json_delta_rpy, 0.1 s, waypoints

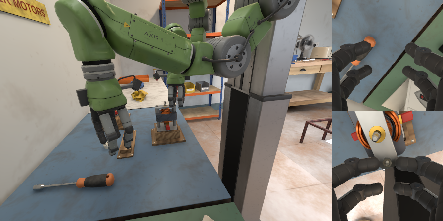R 212 20 962, -1 0 -100, -30 -95 0, 17, tips 19 -16 131, 18 17 131, -18 15 131, -18 -14 130. L 411 273 981, 0 0 -100, -54 84 0, 45, tips 18 30 146, 18 -31 147, -18 -30 146, -18 30 147. Base. Camera 311 593 1174, -8 -93 -37, -99 11 -6

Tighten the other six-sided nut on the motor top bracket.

{"right": {"position": {"x": -0.9, "y": -6.9, "z": 0.6}, "rotation": {"roll": 0.0, "pitch": -0.2, "yaw": 25.5}, "grip": 0.04, "thumb": {"thumb_x": 0.0, "thumb_y": 6.4, "thumb_z": -0.5}, "index": {"index_x": 0.0, "index_y": -6.3, "index_z": 0.0}, "middle": {"middle_x": 0.0, "middle_y": -5.6, "middle_z": 0.0}, "ring": {"ring_x": 0.0, "ring_y": 5.3, "ring_z": 0.0}}, "left": {"position": {"x": 0.3, "y": 0.2, "z": 0.1}, "rotation": {"roll": 0.3, "pitch": 0.2, "yaw": 0.5}, "thumb": {"thumb_x": 0.0, "thumb_y": -0.8, "thumb_z": 0.4}, "index": {"index_x": 0.0, "index_y": 0.6, "index_z": -0.1}, "middle": {"middle_x": 0.0, "middle_y": 0.7, "middle_z": 0.4}, "ring": {"ring_x": 0.0, "ring_y": 0.1, "ring_z": -0.1}}, "base": {"forward": 0.2, "left": 0.0, "turn_left": 0.0}}
